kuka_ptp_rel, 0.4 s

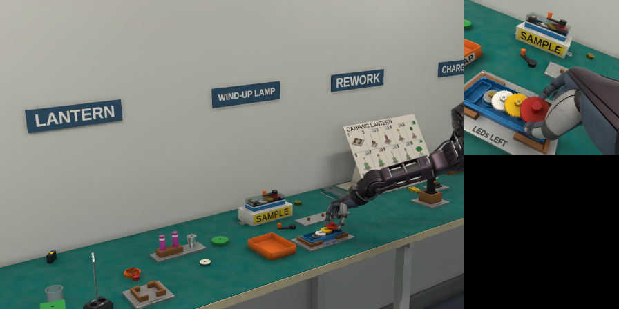R joints -33 52 17 93 -152 34 -102, 352 -511 43, 37 21 -91, 50 -86 0, 25, tips 13 13 105, 13 64 105, 5 38 52, -8 36 47, -18 35 42. Torso joints 752. Base. Camera 710 1189 737, -2 -97 -25, -100 3 -3

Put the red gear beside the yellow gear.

PTP_REL {A1 -0.21, A2 -0.11, A3 0.20, A4 0.28, A5 -0.13, A6 0.12, A7 0.06}
GRIP(32.4)
SET_thumb({thumb_x -0.1, thumb_y -7.4, thumb_z 0.2})
SET_index({index_x -0.1, index_y 7.4, index_z 0.3})
